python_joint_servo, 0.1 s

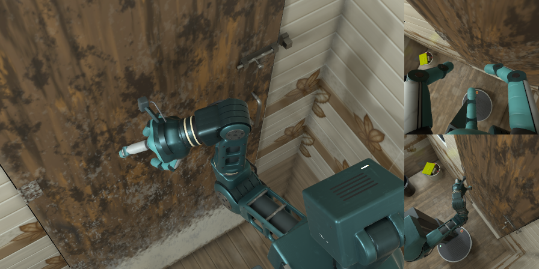R joints -99 61 118 57 -110 153, -119 461 1379, -35 47 -81, 91 -3 -42, 66, tips 0 -48 153, 33 19 153, -33 19 153. Torso joints 776. Camera -320 -106 2506, 25 41 -87, 86 -52 0
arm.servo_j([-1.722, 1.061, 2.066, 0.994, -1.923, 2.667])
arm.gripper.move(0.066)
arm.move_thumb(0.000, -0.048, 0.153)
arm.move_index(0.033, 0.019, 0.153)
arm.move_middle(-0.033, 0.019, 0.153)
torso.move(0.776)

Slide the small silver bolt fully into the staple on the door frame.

arm.servo_j([-1.624, 0.989, 2.193, 1.035, -1.909, 2.574])
arm.gripper.move(0.050)
arm.move_thumb(0.000, -0.036, 0.153)
arm.move_index(0.028, 0.016, 0.153)
arm.move_middle(-0.028, 0.016, 0.153)
